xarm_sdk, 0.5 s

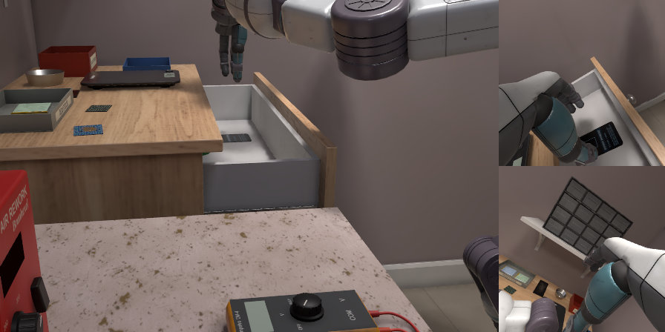R 672 -318 1266, 48 0 -88, 88 0 48, 119, tips 21 -14 152, 30 130 154, 6 130 155. L 706 -415 869, -3 1 -100, -3 100 1, 78, tips 22 -9 153, 30 -107 155, 6 -107 154. Camera 868 930 1083, -14 -94 -32, -99 15 0
right.set_servo_cartesian([672.3, -317.7, 1265.6, 151.1, 0.2, 90.0])
right.set_gripper_position(850)
right.move_thumb(21.3, -13.5, 151.9)
right.move_index(30.0, 129.6, 153.6)
right.move_middle(5.7, 130.3, 154.5)
left.set_servo_cartesian([705.8, -414.5, 869.4, 179.5, -1.8, -178.5])
left.set_gripper_position(555)
left.move_thumb(21.7, -9.1, 153.2)
left.move_index(29.6, -107.3, 154.5)
left.move_middle(6.0, -107.1, 154.5)

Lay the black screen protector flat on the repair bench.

right.set_servo_cartesian([672.8, -317.2, 1265.5, 151.1, 0.1, 90.0])
right.move_index(30.0, 129.5, 153.6)
left.set_servo_cartesian([713.4, -432.6, 763.1, 180.2, -1.5, -180.4])
left.set_gripper_position(558)
left.move_thumb(21.8, -8.7, 153.2)
left.move_index(29.6, -107.9, 154.6)
left.move_middle(5.9, -106.9, 154.4)
